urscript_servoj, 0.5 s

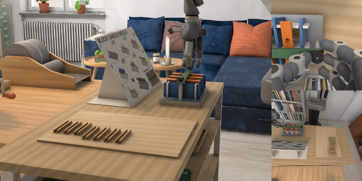R joints 9 37 -34 95 6 66 13, 539 -324 905, 0 0 -100, 13 -99 0, 21, tips 0 -22 175, 30 15 177, 0 22 178, -30 15 177. Torso joints 696. Camera -25 1428 1264, 41 -87 -26, -90 -43 -1
servoj([0.1620, 0.6408, -0.5942, 1.6530, 0.1082, 1.1479, 0.2264])
rq_move(220)
set_thumb([0.000, -0.022, 0.175])
set_index([0.030, 0.015, 0.177])
set_middle([0.000, 0.022, 0.178])
set_ring([-0.030, 0.015, 0.177])
set_torso([0.696])

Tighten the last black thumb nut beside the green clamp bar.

servoj([-0.0266, 0.7561, -0.8908, 1.6493, 0.3149, 1.2508, 1.1309])
rq_move(247)
set_thumb([0.000, -0.009, 0.171])
set_index([0.030, 0.013, 0.176])
set_middle([0.000, 0.012, 0.175])
set_ring([-0.030, 0.013, 0.176])
